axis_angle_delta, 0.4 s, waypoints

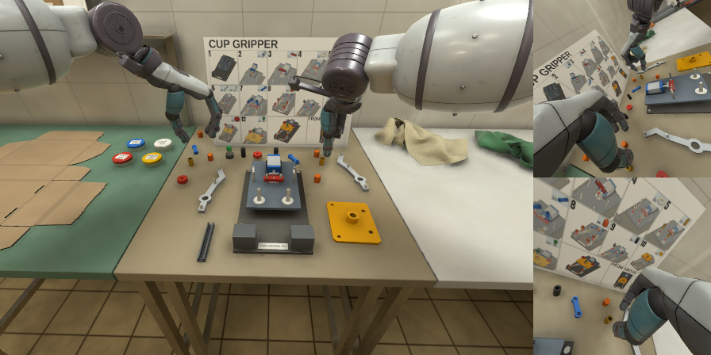R 854 -152 64, 0 0 -100, 94 -34 0, 13, tips 21 35 153, 23 81 155, 8 54 93. L 823 187 114, 0 0 -100, -57 82 0, 45, tips 22 -25 153, 34 -91 155, 9 -90 154. Base. Camera 266 2 391, 80 2 -60, 2 -100 0

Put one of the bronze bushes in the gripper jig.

right position: 0.4 1.1 -4.2; rotation: 0.04 -0.65 0.76 0.6; gripper: 1.3; thumb: 0.0 0.0 0.0; index: 0.0 0.0 0.0; middle: 0.0 0.0 0.0
left position: 0.0 0.0 0.0; gripper: 4.5; thumb: 0.0 0.1 0.0; middle: 0.0 0.0 0.0
